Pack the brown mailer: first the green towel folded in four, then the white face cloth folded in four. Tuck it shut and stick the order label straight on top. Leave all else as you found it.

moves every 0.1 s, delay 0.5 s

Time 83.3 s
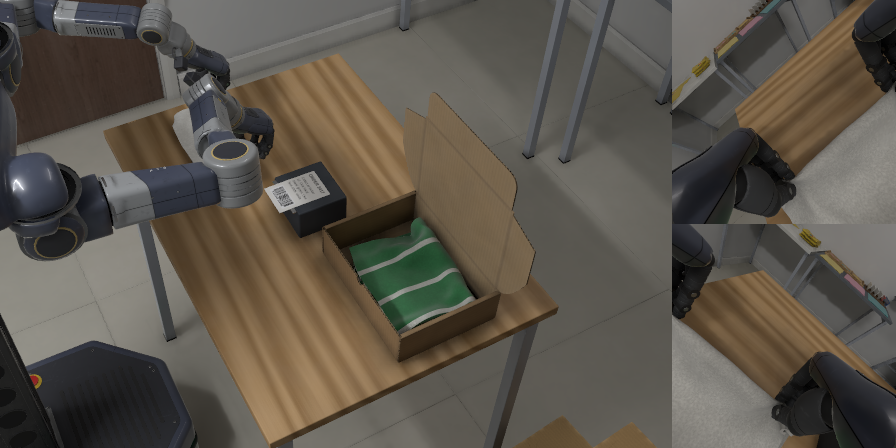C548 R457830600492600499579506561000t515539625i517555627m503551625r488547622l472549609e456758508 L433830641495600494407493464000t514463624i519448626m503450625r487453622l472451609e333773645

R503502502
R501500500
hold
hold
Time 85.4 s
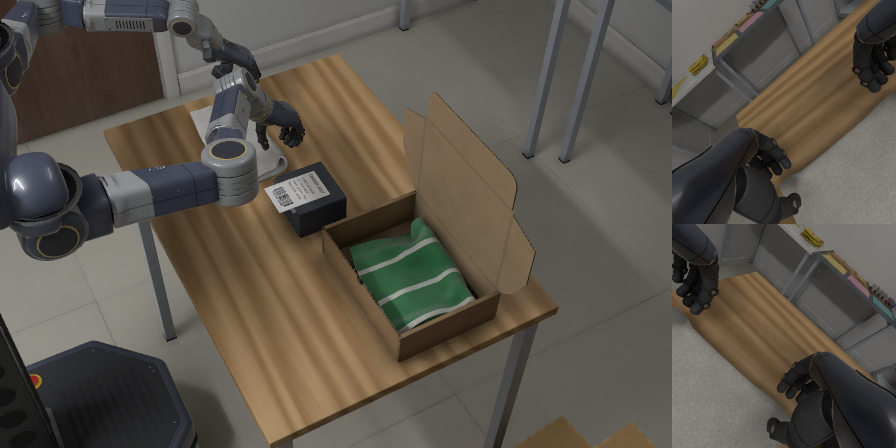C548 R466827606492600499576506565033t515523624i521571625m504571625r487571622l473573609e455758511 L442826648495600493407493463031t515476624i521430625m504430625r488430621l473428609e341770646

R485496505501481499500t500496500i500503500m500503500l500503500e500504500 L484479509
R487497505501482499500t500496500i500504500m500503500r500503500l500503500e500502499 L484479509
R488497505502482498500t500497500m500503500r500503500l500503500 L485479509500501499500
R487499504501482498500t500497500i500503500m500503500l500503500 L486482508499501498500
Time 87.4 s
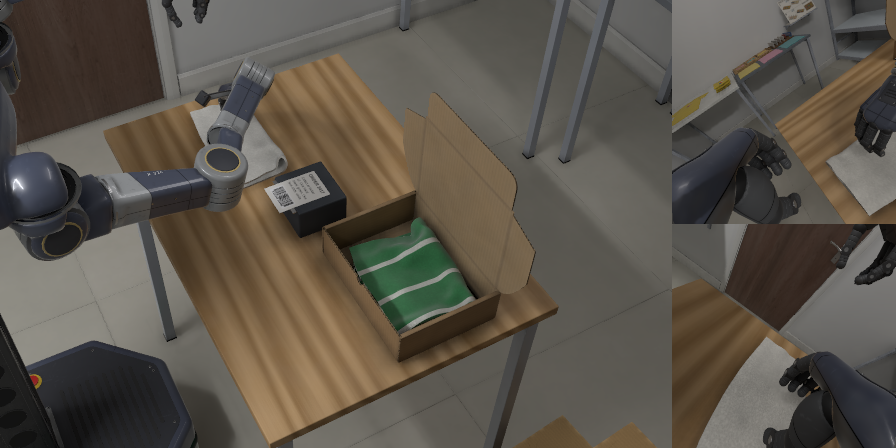C548 R443829619500600500454500589054t515512624i521581625m504582625r487582622l472584609e447772521 L416791666513598483405507469031t515476625i521430625m504430625r488430621l473428609e314766642

hold
hold
hold
hold
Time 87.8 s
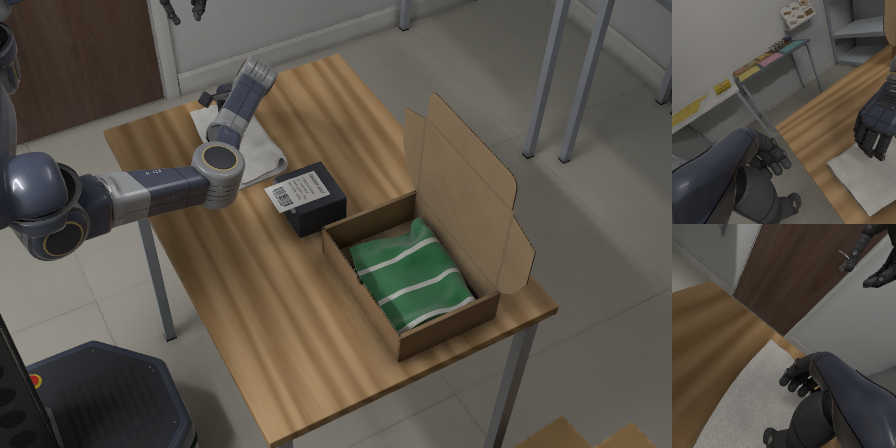C548 R442829619500600500451500587054t515512624i521581625m504582625r487582622l472584609e447772522 L416790666514598483405508470031t515476625i521430625m504430625r488430621l473428609e314766642

R502511498500501500500
R504522498500502500500
R504523498500502500500
R503517498500502499500
R501511498
R499507498
hold
R500503498500500500500
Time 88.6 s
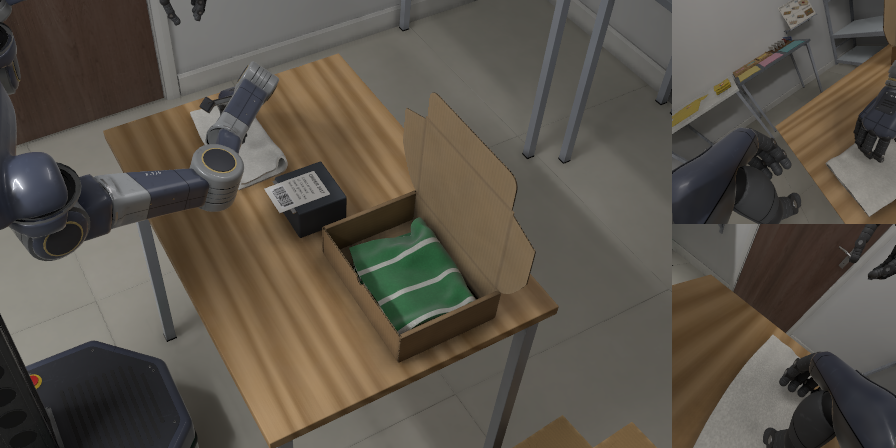C548 R444835619499600500452500588054t515512624i521581625m504582625r487582622l472584609e445776522 L416790666514598483405508470031t515476625i521430625m504430625r488430621l473428609e314766642

hold
Rt501499500
Rt501504500i500496500m500496500r500496500l500495500
R500504498t500505500i500495500m500495500r500495500l500494500
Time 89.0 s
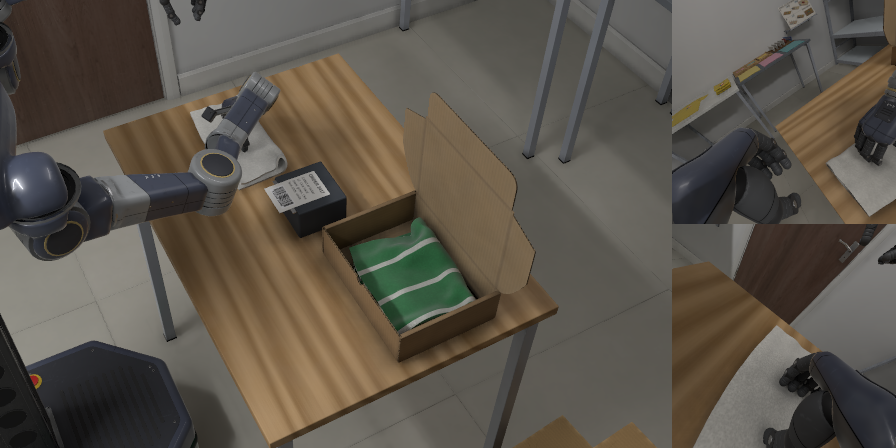C548 R444839619500600500453500589054t514512624i521581625m504582625r487582622l472584609e445777522 L416790666514598483405508470031t515476625i521430625m504430625r488430621l473428609e314766642

Rr500495500l500494500
Rt500505500i500495500m500495500r500495500l500494500
R500505497i500495500m500495500r500495500l500494500
Rt500505500r500494500l500494500
Rt501500500i500495500m500495500r500494500l500495500
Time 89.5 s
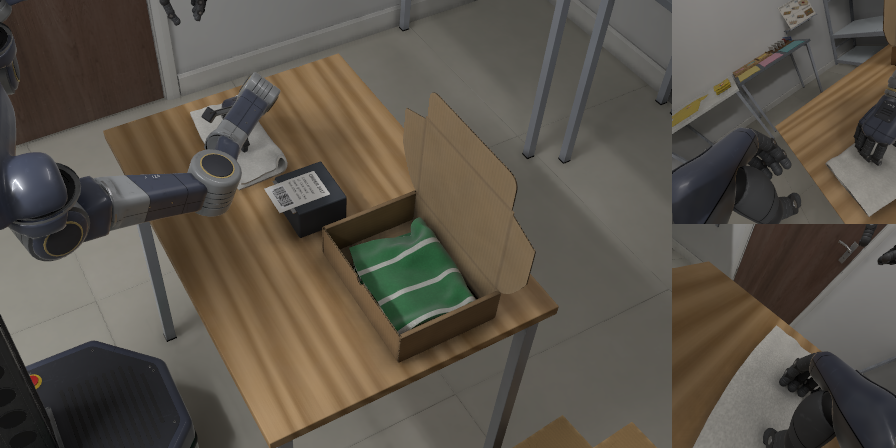C548 R444839619500600501453500588053t515512624i521580625m504580625r487580622l472581609e445777522 L416790666514598483405508470031t515476625i521430625m504430625r488430621l473428609e314766642

Rm500496500r500494500l500495500
Ri500496500m500496500r500494500l500495500
Ri500495500m500496500r500494500l500495500
R500505497m500496500r500494500l500495500
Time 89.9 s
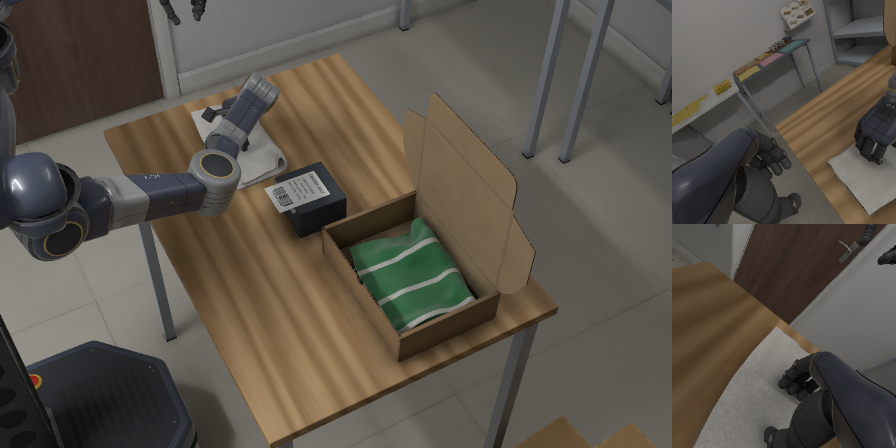C548 R444839619500600501453500589046t514514624i521576625m504575625r487574622l472574609e445777522 L416790666514598483405508470031t515476625i521430625m504430625r488430621l473428609e314766642

Ri500495500m500496500r500494500l500495500
Ri500495500m500496501r500494499l500495500
Ri500495500m500496501r501493499l501495500
Ri500495500m500496500r501494500l501495500
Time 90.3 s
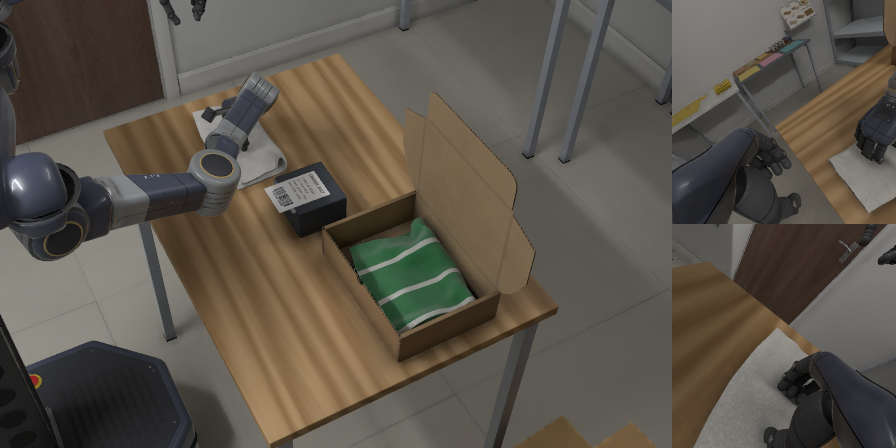C548 R444839619500600501453500588043t514513624i521572625m504571625r487567622l472567609e444777522 L416790666514598483405508470031t515476625i521430625m504430625r488430621l473428609e314766642

Ri500495500m500495500r500495500l500495500
Ri500494500m500495500r500495500l500495500
Ri500494500m500496500r500494500l500495500
Ri500494500m500495500r500494500l500495500
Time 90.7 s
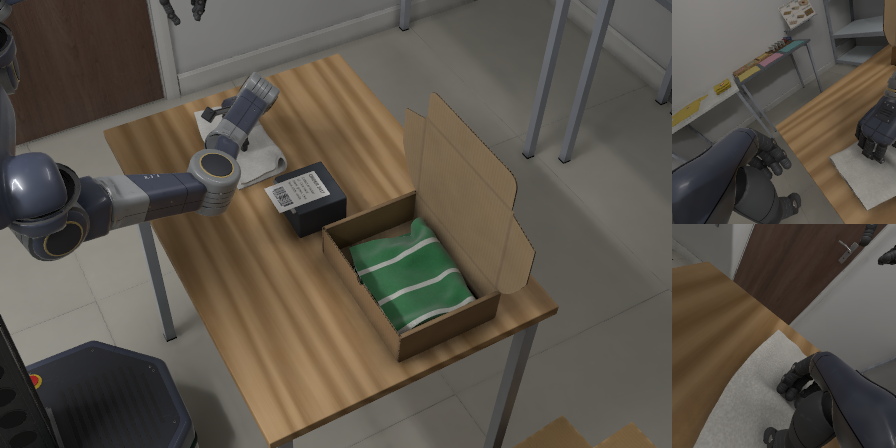C548 R444839619500600501453500588039t514513624i521568625m504566625r487560622l472561609e444777522 L416790666514598483405508470031t515476625i521430625m504430625r488430621l473428609e314766642

Ri500494499m500496500r500494500l500495500
Ri500493499m500496500
Ri500494499m500496500
Ri500495500m500496501
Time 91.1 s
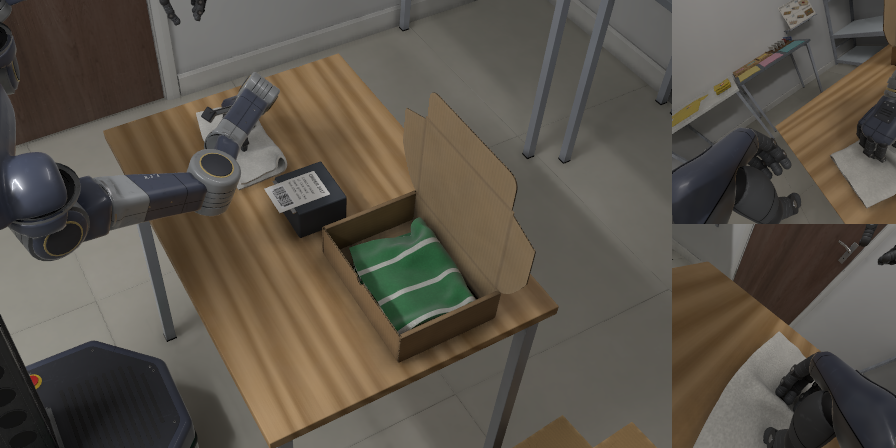C548 R444839620500600501453499588034t515513624i521563626m504560625r487554622l472555609e444777522 L416790666514598483405508470031t515476625i521430625m504430625r488430621l473428609e314766642

Ri500495500m500496501
Ri500495500m500496500
R501506496i500494499m500495500
Rt501510500i500496499m500499500
